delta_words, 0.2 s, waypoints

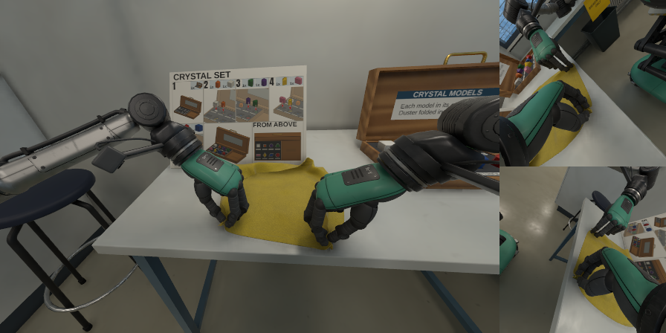R 124 251 182, -1 100 1, -96 -1 29, 0, tips 14 44 122, 24 56 124, 5 56 125, -10 43 56, -22 42 51. L -61 252 231, 1 100 0, -96 1 26, 0, tips 16 -41 122, 24 -57 124, 6 -56 124, -10 -43 56, -22 -42 51. Base. Head 6 5. Camera 266, -2 51 86, 100 5 0

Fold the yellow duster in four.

R up 11 tipaway 0 open 1t502510496i498493497m500493497r500500500l500500500 L left 1 up 9 tipaway 0t500490496i499506498m500505498r500500500l501501500 B500500500
